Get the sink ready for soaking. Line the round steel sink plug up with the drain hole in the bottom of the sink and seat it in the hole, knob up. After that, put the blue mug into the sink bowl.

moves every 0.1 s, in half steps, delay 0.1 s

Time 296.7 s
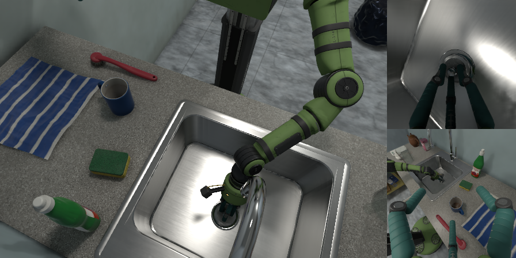C562 R434581378539550422430461440102e410602472 L524700280482588457437524574028e588623340

hold
hold
L502488502
L502472506
L501440514500502502500
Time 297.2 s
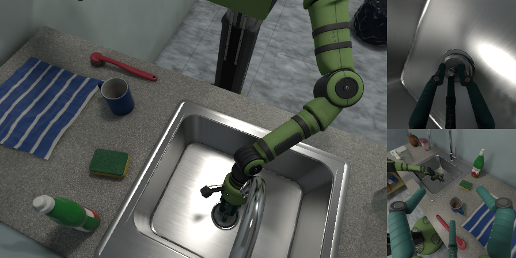C562 R434581378539550422430461440102e410602472 L524699280482588457437524574028e589622340

L494412524502504502503
L485388535502506506500
L472376544503510508500
L460372553503512508500
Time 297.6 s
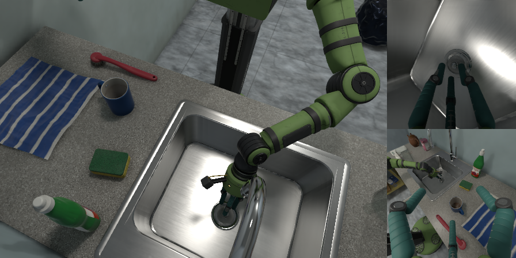C562 R434581378539550422430461440102e410602472 L523683285479588457438522576031e596616339

L449372556505514508504
L443374560505514508500
L443376562505512510500
L439378565505512510500e487460483
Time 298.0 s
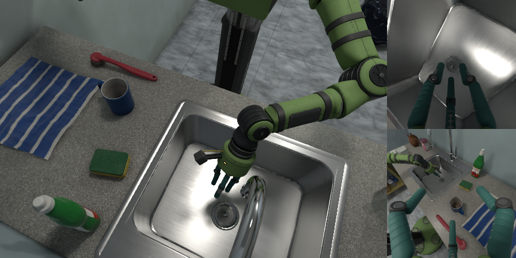C562 R434581378539550422430462440102e410602472 L514663294471588461443517581035e598610337

L436384569505512510504
L428390574505514508500
L423402580503514508500
L415412585503514508500
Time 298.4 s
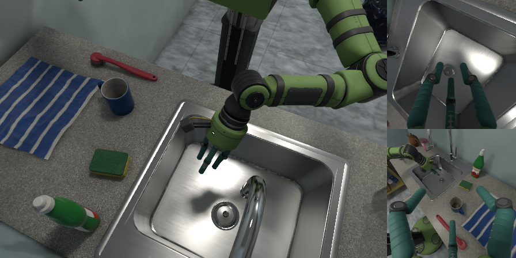C562 R434581378539550422430461440102e410601473 L503644306464587466448512585039e593604334

L411424589503512510505
L404436595505512510500
L400450598505512510500
L397462602503514510500
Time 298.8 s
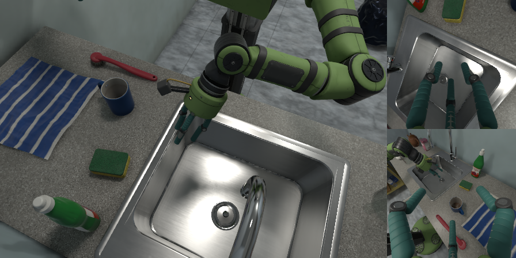C562 R434581378539550422430461440102e410601473 L488633321457585470454507588044e580603331

L395474604503514510504
L395484604503514510500
L395492604505512510500
L400498598503512508500e402502518
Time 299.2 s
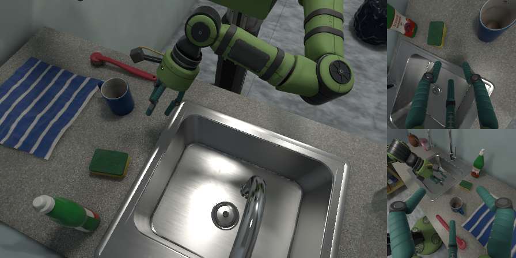C562 R434581378539550422430461440102e410601473 L471629337450583475460503592048e563603332

L409502589503510508500
L428502568502508506500
L450502548502506506503
L474500526
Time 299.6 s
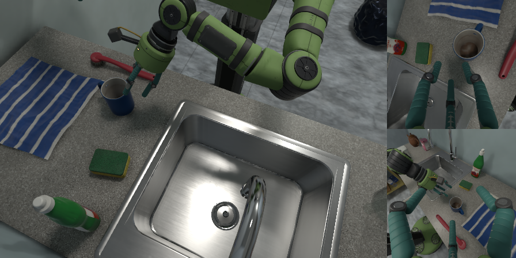C562 R434581378539550422430461440102e410602472 L458629350446582479465501594049e550603336

hold
hold
hold
hold
hold
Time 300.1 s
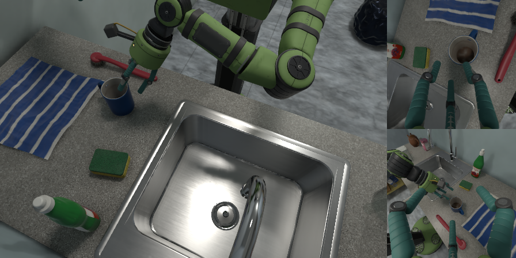C562 R434581378539550422430461440102e410602472 L457629352445581480465500594051e549604336

hold
L496508498
L490518495
L477536492
L465550487
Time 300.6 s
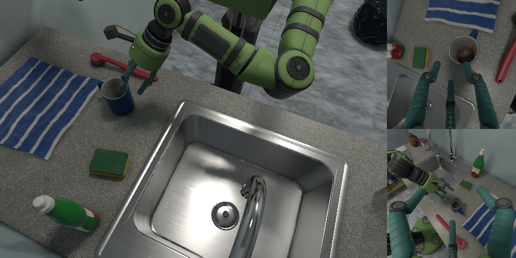C562 R434581378539550422430461440102e410602472 L455632351445581480466500594051e549605337

L455566484
L451572482
L457564485
L467552487
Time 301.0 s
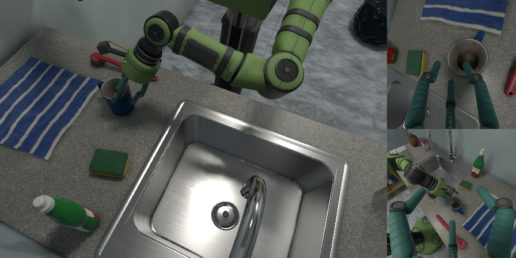C562 R434581378539550422430461440102e410602472 L448643348445581480465500594051e545609340

L477536492
L485524493
L490514497
hold
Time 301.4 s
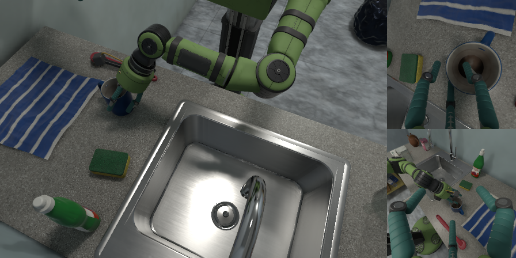C562 R434581378539550422430461440102e410602472 L445648347445581480465500594051e543611341

L498502500
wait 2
L500498500500500500460
L500500500500500500460
L500500500500500500460
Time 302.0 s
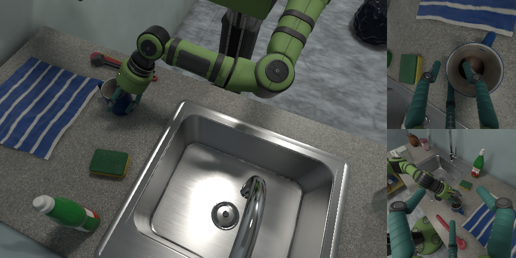C562 R434581378539550422430461440102e410602472 L444648347445581480465500594048e543611341

L500500500500500500460
hold
hold
hold
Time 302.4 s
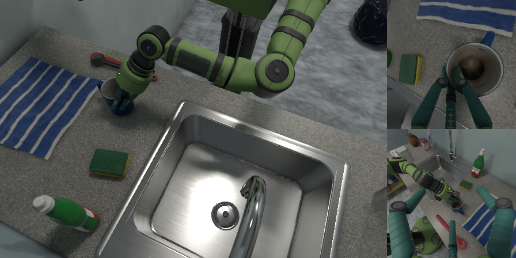C562 R434581378539550422430461440102e410602472 L444648347445581480465500594013e543611341

L500500500500500500500
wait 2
L500490500
L502474498
L511448491500498500500
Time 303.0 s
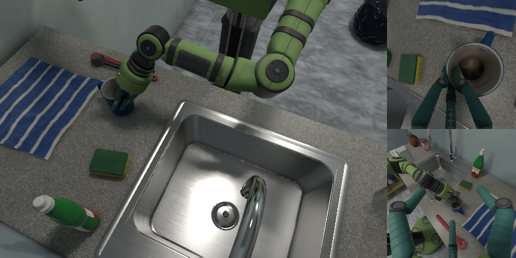C562 R434581378539550422430461440102e410602472 L444647347445581480465500594012e543611341

L526426478500494500500
L556426454500486500500
L582440432500480502500
L603464414502476502500
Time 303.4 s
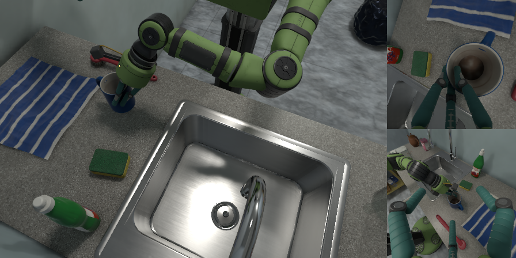C562 R434581378539550422430461440102e410602472 L451636341447581476460501592012e548606337

L612482405502476502500
L614494403502476500500
L614498405500476500500
L614498405500476500500
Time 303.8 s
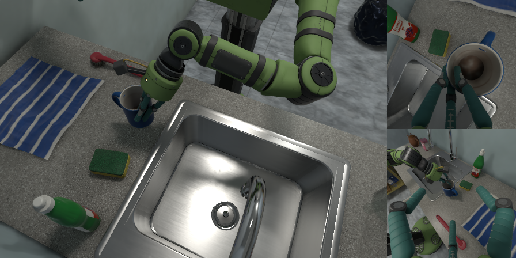C562 R434581378539550422430462440102e410602472 L469634326450581470448500586012e565606333

L614500405500476500500
L614500405500474500500
L614500405500474500500
L612508405500474500500
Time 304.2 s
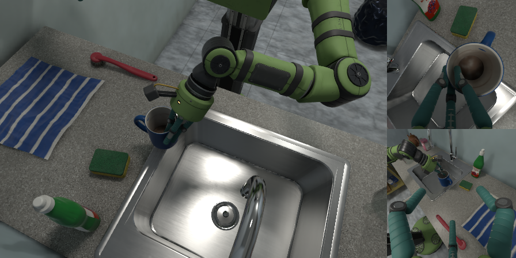C562 R434581378539550422430462440102e410602472 L488634310454581463437500577012e582605332

L610522408500476498500e589492513
L601548416500476500500e579502518
L590574425500476500500e567512521
L569606443500476500500
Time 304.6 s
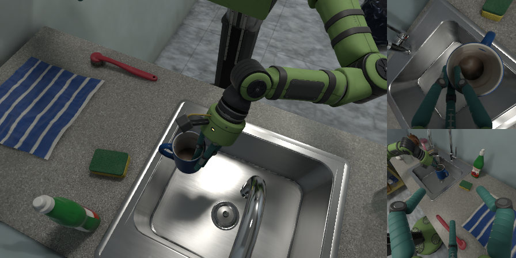C562 R434581378539550422430461440102e410601473 L505640296460581457427500568012e595605335

L547624462500476500500
L526638480500476500500
L511642493500478500500
L502632500
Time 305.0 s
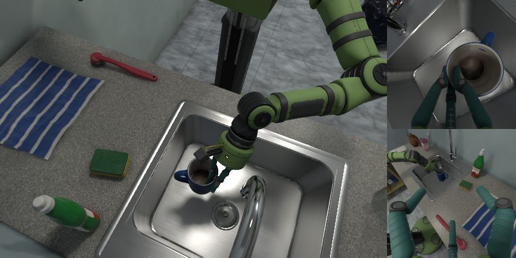C562 R434581378539550422430461440102e410601473 L511662290467581452418500557012e597613338

L500618504
L500588504
L500560504
L500532504
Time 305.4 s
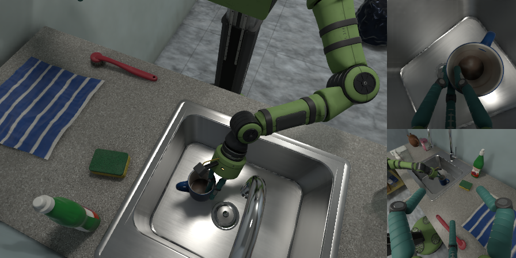C562 R434581378539550422430461440102e410601473 L511679290468581451416500555012e595620341

L500512502
hold
hold
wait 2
L498496502
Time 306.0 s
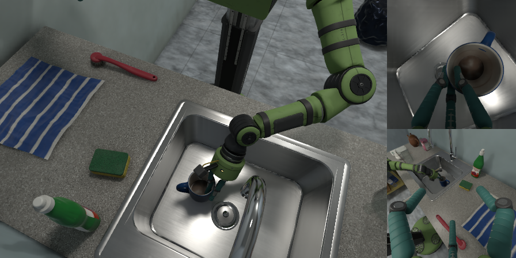C562 R434581378539550422430461440102e410601473 L511681290468581451417500555012e595621341

hold
hold
hold
L500506500
L500516500
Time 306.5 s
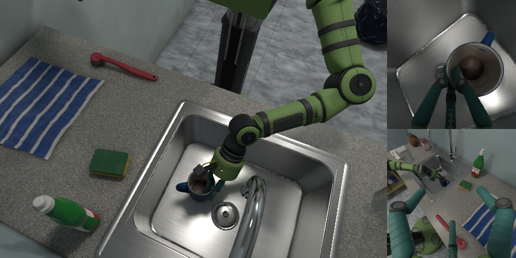C562 R434581378539550422430461440102e410601473 L511680291468581451417500555012e594621341

L500532500
L500542502e492512503
L500542502
L502536502
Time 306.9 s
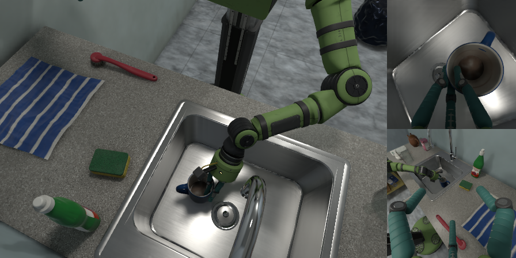C562 R434581378539550422430461440102e410602473 L511687291468581451417500555012e593623342

L502526500
L502520502
hold
L500504502
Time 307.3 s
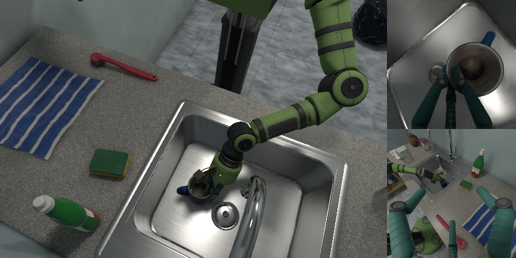C562 R434581378539550422430461440102e410602472 L511690291468581451417500555012e592625343

hold
hold
L500504500500500500539
hold
L500504500
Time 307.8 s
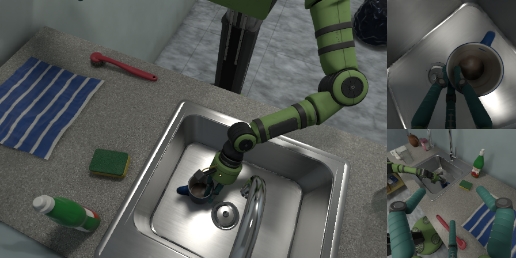C562 R434581378539550422430461440102e410602472 L511691291468581451416499555027e592625343

hold
hold
hold
L502496502
L504490506
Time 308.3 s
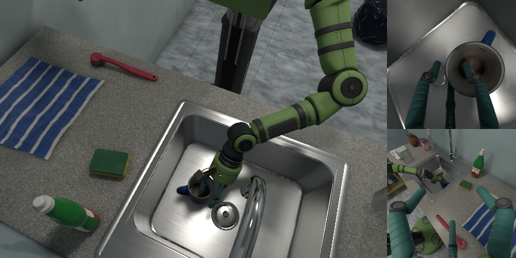C562 R434581378539550422430461440102e410602472 L511691291468581451417500555051e592625343

L509474515
L516458523
L525436534
L533416545
